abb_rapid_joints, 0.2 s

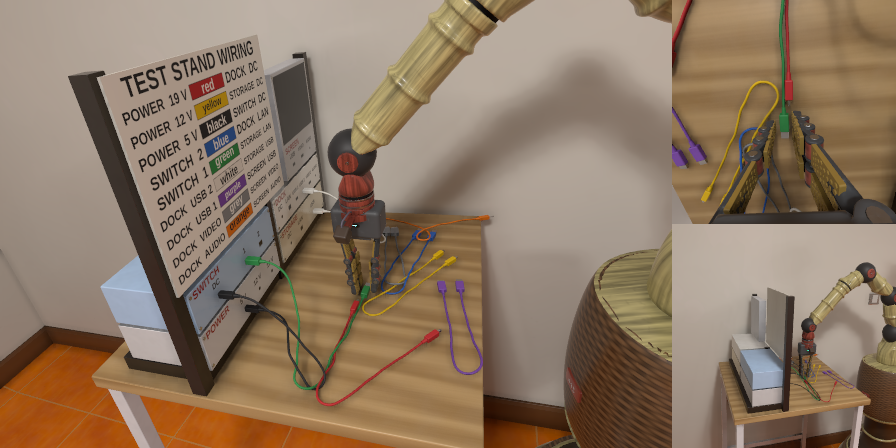R joints 10 15 31 92 -4 42 96, 579 -114 33, -1 -5 -100, 97 -24 0, 23. Torso joints 115. Base. Camera 515 573 549, 14 -87 -48, -99 -10 -10
MoveAbsJ [10.4,14.8,30.9,91.9,-4.2,42.1,96.3], vmax, fine, tool0;
g_MoveTo 23.1;
Set_torso [115.3];
Set_base [0.0,0.0,0.0];

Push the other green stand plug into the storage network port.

MoveAbsJ [10.5,15.3,31.1,91.7,-4.1,41.8,96.4], vmax, fine, tool0;
